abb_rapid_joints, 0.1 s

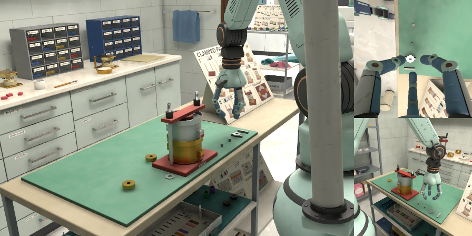R joints 31 17 120 6 38 -11, 342 -211 104, 0 0 -100, 91 -41 0, 35, tips 0 -26 147, 22 12 147, -22 12 146. Torso joints 290. Base. Camera -246 839 499, 58 -75 -32, -80 -60 -4
MoveAbsJ [30.9,16.8,119.8,5.8,37.6,-11.4], vmax, fine, tool0;
g_MoveTo 35.2;
Set_thumb [0.0,-25.7,146.7];
Set_index [22.4,12.4,146.9];
Set_middle [-22.3,12.3,146.1];
Set_torso [289.6];
Set_base [0.0,0.0,0.0];

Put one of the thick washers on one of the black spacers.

MoveAbsJ [33.4,22.3,119.7,6.7,31.9,-10.4], vmax, fine, tool0;
g_MoveTo 35.4;
Set_thumb [0.0,-26.3,146.7];
Set_index [23.0,12.8,147.0];
Set_middle [-22.3,12.7,146.2];
Set_base [-0.1,0.0,0.0];
